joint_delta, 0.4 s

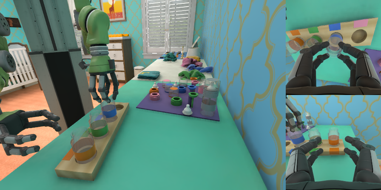R joints -1 -7 22 61 -109 67 150, 552 19 96, 51 85 -14, 86 -52 0, 61, tips 18 -38 147, 18 38 147, -18 38 147, -18 -38 147. L joints 2 -27 58 82 48 -129 5, 454 202 118, 15 -2 -99, -75 65 -13, 22, tips 19 20 146, 18 -18 146, -18 -18 146, -18 19 146. Torso joints 718. Base. Camera 925 160 322, -85 33 -40, 38 92 -5

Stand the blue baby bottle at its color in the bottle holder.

R500500500500500500500501i500501500m500501500r500499500 L500505477500481530481485t500491497i501514495m501513496r501484494 B500500500
